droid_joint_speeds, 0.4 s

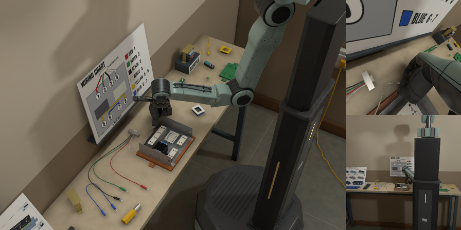R joints -49 6 105 -22 -113 98, 404 285 22, -12 27 -95, 53 -80 -29, 0, tips 23 43 127, 24 71 128, 8 53 82, -14 50 75. Torso joints 725. Base. Camera -427 1306 1472, 40 -56 -73, -81 -59 0

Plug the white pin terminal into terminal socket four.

[0.04, -0.04, 0.01, 0.04, 0.06, -0.04, 0.95, -0.003, -0.013, 0.005, -0.002, 0.009, 0.005, 0.000, -0.003, 0.020, 0.002, -0.003, 0.023, 0.000, 0.000, 0.000, 0.000]
